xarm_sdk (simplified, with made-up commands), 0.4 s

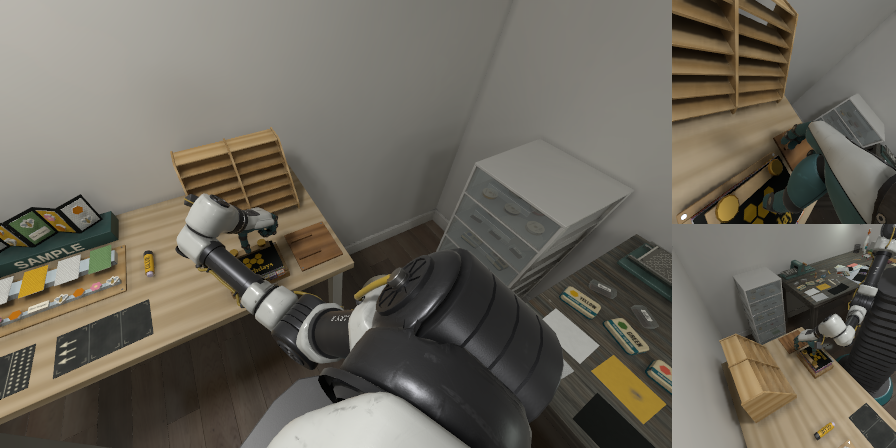R 501 -353 93, -1 0 -100, 5 -100 0, 76, tips 15 1 124, 23 92 125, 6 92 125, -10 41 66, -22 40 59. Base. Head -55 48. Camera 38 -68 710, 39 -55 -74, -82 -58 0
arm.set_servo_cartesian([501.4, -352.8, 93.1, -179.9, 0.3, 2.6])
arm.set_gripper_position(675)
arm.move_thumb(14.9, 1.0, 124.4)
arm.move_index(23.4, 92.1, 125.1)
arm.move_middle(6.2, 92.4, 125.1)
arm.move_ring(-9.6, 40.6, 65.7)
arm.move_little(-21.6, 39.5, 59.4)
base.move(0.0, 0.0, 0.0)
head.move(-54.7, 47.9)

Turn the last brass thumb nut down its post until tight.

arm.set_servo_cartesian([500.8, -353.3, 89.3, -179.8, 0.1, 25.3])
arm.set_gripper_position(348)
arm.move_thumb(14.8, 20.0, 124.3)
arm.move_index(23.4, 71.5, 125.3)
arm.move_middle(6.2, 72.0, 125.1)
arm.move_ring(-9.6, 40.4, 65.5)
arm.move_little(-21.4, 39.3, 58.9)
base.move(0.1, 0.2, 0.0)
